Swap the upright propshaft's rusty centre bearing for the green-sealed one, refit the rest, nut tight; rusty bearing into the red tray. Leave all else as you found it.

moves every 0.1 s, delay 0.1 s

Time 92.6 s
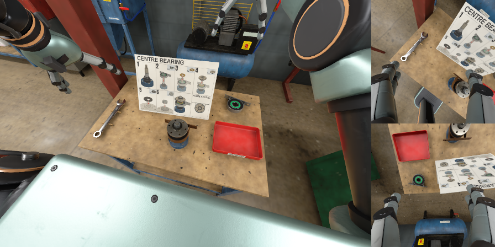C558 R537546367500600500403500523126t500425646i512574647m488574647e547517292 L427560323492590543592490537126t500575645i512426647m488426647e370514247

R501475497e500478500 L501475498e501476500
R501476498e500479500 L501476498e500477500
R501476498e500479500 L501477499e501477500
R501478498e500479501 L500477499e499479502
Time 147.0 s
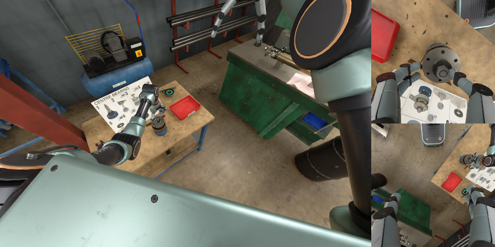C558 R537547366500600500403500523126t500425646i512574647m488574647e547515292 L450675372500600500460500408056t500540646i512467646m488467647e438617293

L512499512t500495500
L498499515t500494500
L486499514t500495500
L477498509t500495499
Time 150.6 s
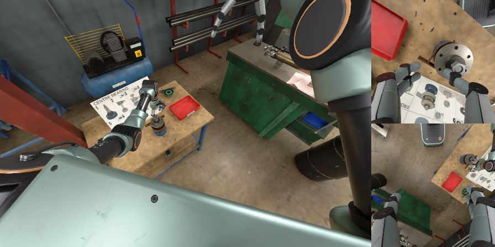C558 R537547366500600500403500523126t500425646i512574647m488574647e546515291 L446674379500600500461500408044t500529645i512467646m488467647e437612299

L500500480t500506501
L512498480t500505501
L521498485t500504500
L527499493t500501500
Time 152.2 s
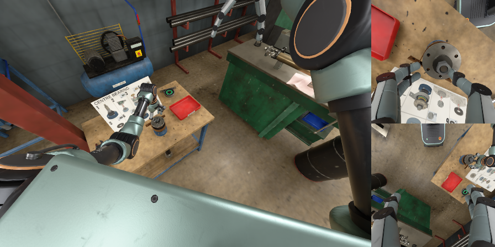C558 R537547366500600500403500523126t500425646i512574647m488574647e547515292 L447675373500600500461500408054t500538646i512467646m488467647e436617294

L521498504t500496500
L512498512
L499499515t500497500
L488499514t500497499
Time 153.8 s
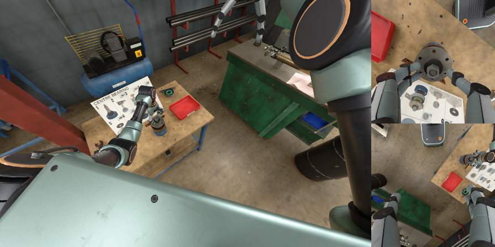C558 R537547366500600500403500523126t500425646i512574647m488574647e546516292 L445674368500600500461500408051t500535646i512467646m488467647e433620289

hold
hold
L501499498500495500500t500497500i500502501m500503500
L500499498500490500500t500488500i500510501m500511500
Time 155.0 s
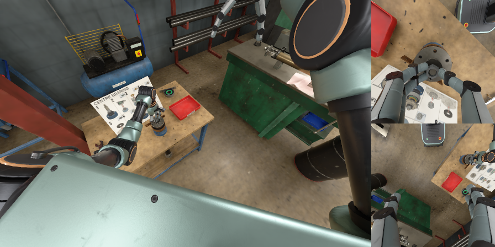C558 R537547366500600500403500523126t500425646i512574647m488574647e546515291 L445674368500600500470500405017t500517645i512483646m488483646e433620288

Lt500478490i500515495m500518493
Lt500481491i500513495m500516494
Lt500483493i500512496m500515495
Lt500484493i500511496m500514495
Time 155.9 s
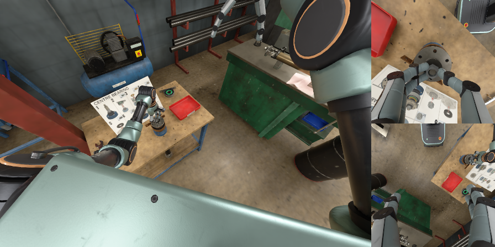C558 R537547366500600500403500523126t500425646i512574647m488574647e546516292 L445674368500600500470500405016t500517645i512484646m488483646e433620289

L501493499t500488495
L500493499
L500493499
hold
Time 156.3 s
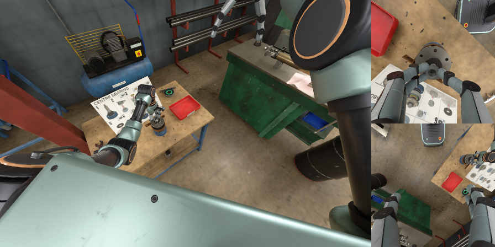C558 R537547366500600500403500523126t500425646i512574647m488574647e546516291 L445672368500600500470500405016t500517645i512484646m488483646e433620289

hold
hold
L501497498
L501495497
L498494492500497500500
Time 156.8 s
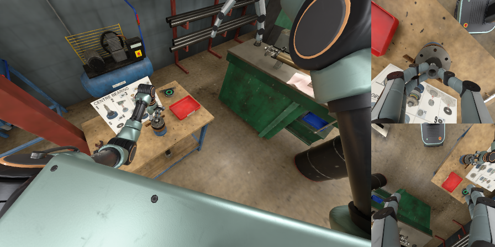C558 R537547366500600500403500523126t500425646i512574647m488574647e546515291 L445671368500600500470500405016t500517645i512484646m488483646e433620289

L495494485500493500500
L491495474500488500500
L487499465500484500500
L484506457500479501500
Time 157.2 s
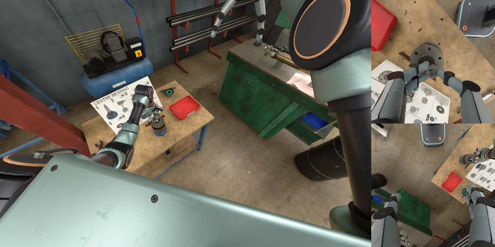C558 R537547366500600500403500523126t500425646i512574647m488574647e546515291 L443669362500600500479500402016t500517645i512484646m488483646e429622283

L484513457500477500500
L486524462500476500500
L489533470499475500500
L492543478499475500500
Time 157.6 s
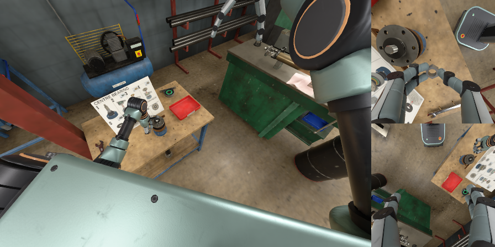C558 R537547366500600500403500523126t500425646i512574647m488574647e547516292 L437675345500600501512501401016t500517645i512484646m488483646e419626268

L495548484500476500500
L497548487500478500500
L497545488500480500500
L497536491501486500500t500488496i500507498
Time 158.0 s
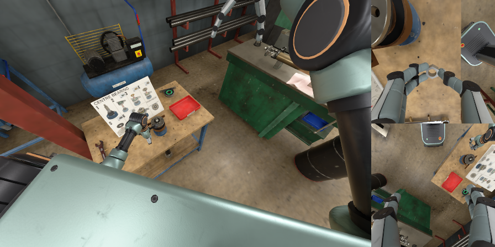C558 R537547366500600500403500523126t500425646i512574647m488574647e546516292 L434696337500600499547499412016t500517645i512484646m488483646e419628259

L498527493501491500500
L500519495501495500500
L501511499
L501506500t500490496i500506498m500510496
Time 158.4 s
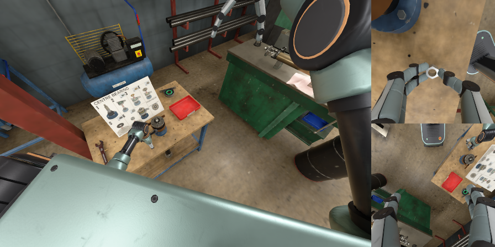C558 R537547366500600500403500523126t500425646i512574647m488574647e546516292 L433709334500600500560500420017t500517645i512483646m488483646e421629259

L500504499
L500501499t500491497m500509497
Li500505499
hold
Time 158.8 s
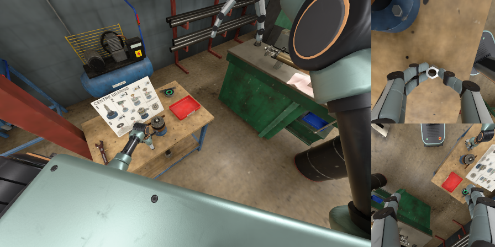C558 R537547366500600500403500523126t500425646i512574647m488574647e546516292 L433711334500600500560500420017t500517645i512483646m488483646e422629259

hold
Lt500495498i500503499m500504498
Lt500501500i500500499m500501500
Lt500502500i500499500m500499500
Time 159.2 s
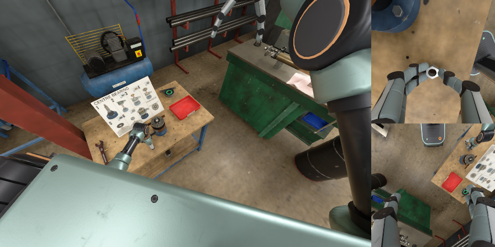C558 R537547366500600500403500523126t500425646i512574647m488574647e546516292 L433711335500600500560500420017t500517645i512483646m488483646e422629259

Lt500503500i500497500m500497500
Lt500503500i500496500m500496500
Lt500508500i500491500m500492500
L501497499t500515500i500484500m500485500
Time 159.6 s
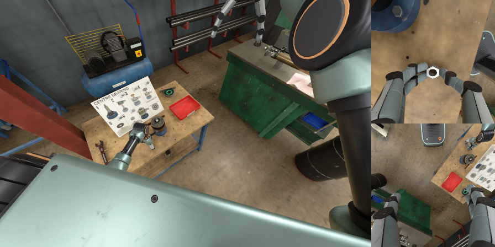C558 R537547366500600500403500523126t500425646i512574647m488574647e546516292 L433711335500600500560500420023t500521645i512481646m488480646e422629259

L501495499t500522500i500478500m500478500
L500493499t500526500i500474500m500474500
L500490498t500527500i500472500m500472500
L500487498t500521500i500479500m500479500
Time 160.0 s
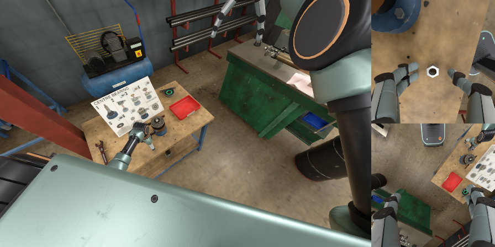C558 R537547366500600500403500523126t500425646i512574647m488574647e546516292 L433710335500600500560500420066t500542646i512459647m488459647e422629259

L501485499
L501484500500498500500
L502483501500495500500i500498500
L503480503500492500500
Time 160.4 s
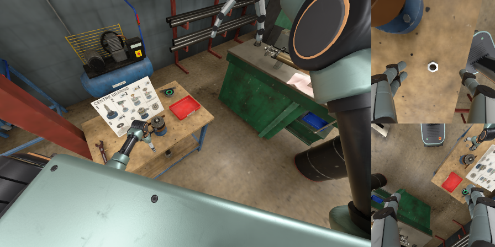C558 R537547366500600500403500523126t500425646i512574647m488574647e546516292 L433704335500600500561500421107t500563646i512439647m488439647e420628258

L503477506500489500500
L503476508500487500500
L504475508500486500500
L505475508500485500500
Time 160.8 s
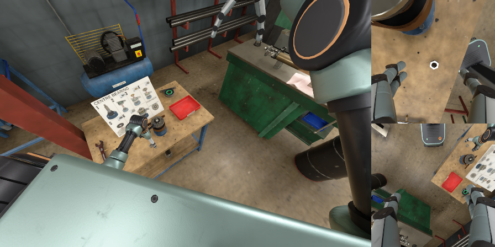C558 R537547366500600500403500523126t500425646i512574647m488574647e546516292 L434695337500600500573500431108t500563646i512438647m488439647e418628259

L505475508500484500500
L505477509499485500500
L505479511500485500500
L506482514500484500500
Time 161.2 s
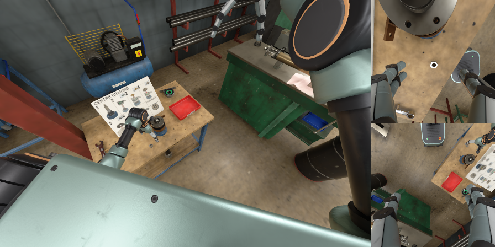C558 R537547366500600500403500523126t500425646i512574647m488574647e546516292 L436685342500600500586500449108t500563646i512438647m488439647e419627263

L508485517500484500500
L509490519500485500500
L510492522500485500500
L510493522500485501500
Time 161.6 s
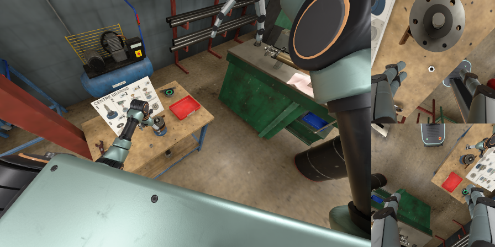C558 R537547366500600500403500523126t500425646i512574647m488574647e546516292 L438679349500600500596500471108t500563646i512438647m488439647e422626271

L510492523500485501500
L510493522500485500500
L510493522501485500500
L508496518501487500500
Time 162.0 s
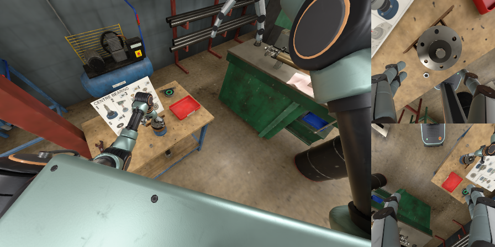C558 R537547366500600500403500523126t500425646i512574647m488574647e546516291 L442677360500600499600500494108t500563646i512438647m488439647e429623281

L507500515501489500500
L505505511500492500500
L503508505500496500500
L502510502501498500500
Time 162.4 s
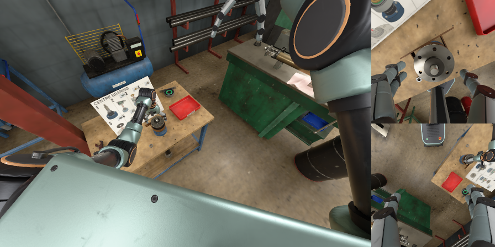C558 R537547366500600500403500523126t500425646i512574647m488574647e546515291 L445677367500600499599500511108t500563646i512438647m488439647e433620288

L501511499
L500508499
L500505498
hold
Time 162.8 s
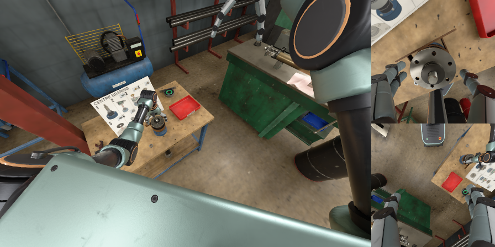C558 R537547366500600500403500523126t500425646i512574647m488574647e546515291 L445682368500600500599500512108t500563646i512438647m488439647e434620288

hold
hold
Lt500491500i500508500m500507500
Lt500487500i500512500m500511500
Li500511500m500511500
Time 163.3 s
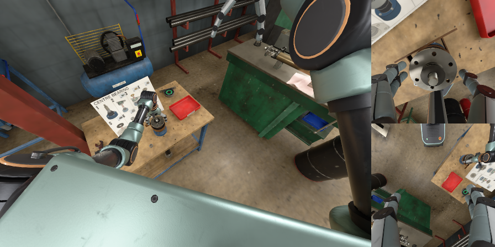C558 R537547366500600500403500523126t500425646i512574647m488574647e546515291 L445682368500600500599500512100t500559646i512442647m488442647e434620288

Li500510500m500510500
Lt500500501i500503500m500502500
Lt500486501i500513501m500511501
L501499499t500471498i500522499m500521499
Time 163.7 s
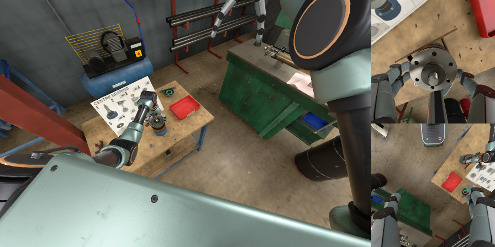C558 R537547366500600500403500523126t500425646i512574647m488574647e546515291 L445682368500600500599500512090t500555646i512448647m488448647e434620288

Lt500467497i500525499m500524499
Lt500464494i500529497m500528497
Li500530497
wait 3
L501496499
L501492499
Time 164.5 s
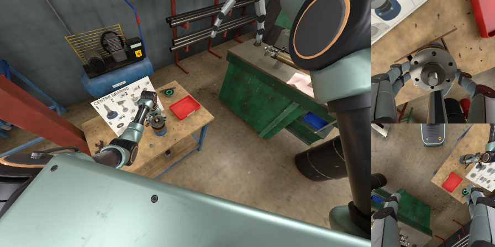C558 R537547366500600500403500523126t500425646i512574647m488574647e546516292 L445682368500600500599500512086t500552646i512449647m488449647e434620288

L501485499
L500477499
L500471499
L501468498
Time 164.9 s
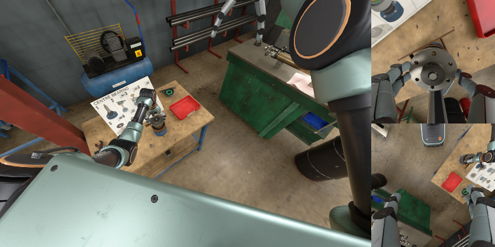C558 R537547366500600499403500523126t500425646i512574647m488574647e546515291 L445677367500600500599500512086t500552646i512449647m488449647e434620287

L500467497
L497471494
L490478487
L483488478
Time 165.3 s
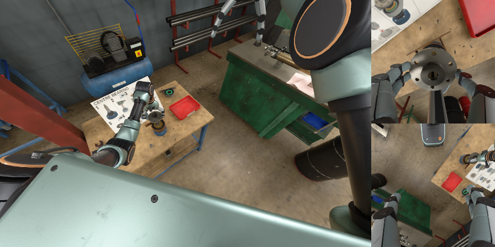C558 R537547366500600500403500523126t500425646i512574647m488574647e546515291 L444665366500600500599500512086t500552646i512449647m488450647e431620288

L476500468
L471511462
L469521460
L470527461
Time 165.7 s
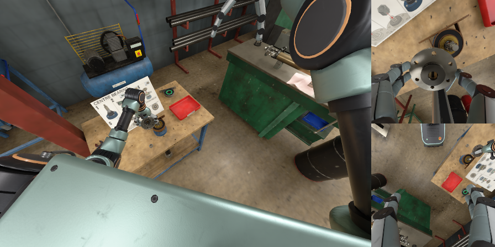C558 R537547366500600499403500523126t500425646i512574647m488574647e546515291 L433668352500600500599500512086t500552646i512449647m488449647e419622277

L471532462
L471533463
L472533463
L472533463
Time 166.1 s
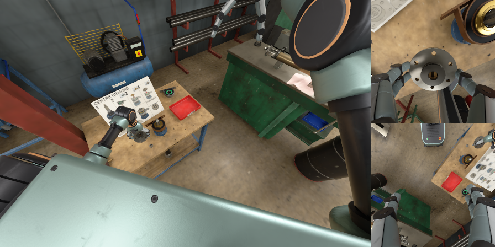C558 R537547366500600500403500523126t500425646i512574647m488574647e547515291 L421684337500600500599500512086t500552646i512449647m488449647e404621260

L473533464
L475530468
L481526475
L488521483
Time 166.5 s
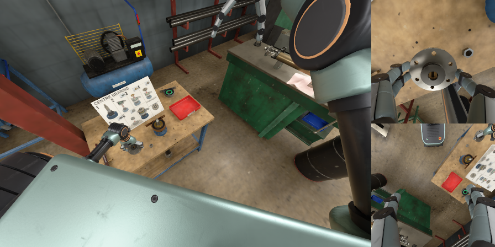C558 R537547366500600500403500523126t500425646i512574647m488574647e547516292 L410699323500600500599500512086t500552646i512449647m488449647e395617249

L495515490
L499510496
L501505499
L501502499
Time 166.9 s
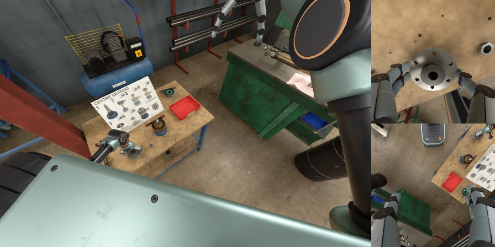C558 R537547367500600500403500523126t500425646i512574647m488574647e547516292 L407706319500600500599500512086t500552646i512449647m488449647e396617246

hold
hold
hold
hold
